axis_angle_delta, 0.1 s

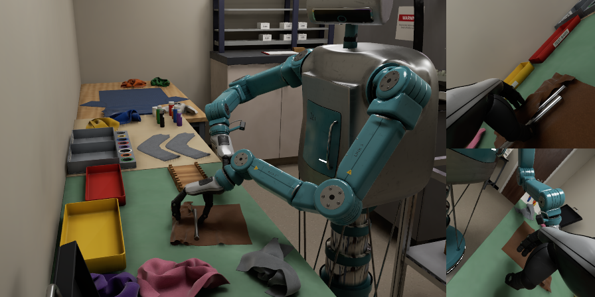R 372 -144 72, 1 4 -100, 15 99 4, 50, tips 15 14 124, 21 79 125, 4 79 125. L 526 1 27, 28 -6 -96, -94 19 -29, 49, tips 15 -15 124, 21 -79 125, 4 -79 125. Base. Camera 749 1102 589, -27 -91 -31, -96 28 0

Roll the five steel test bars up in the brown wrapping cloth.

right position: 0.0 0.0 0.0; gripper: 5.0; thumb: 0.0 0.0 0.0; index: 0.0 0.0 0.0; middle: 0.0 -0.1 0.0
left position: -0.1 0.0 0.9; gripper: 4.9; thumb: 0.0 0.0 0.0; index: 0.0 0.0 0.0; middle: 0.0 0.0 0.0
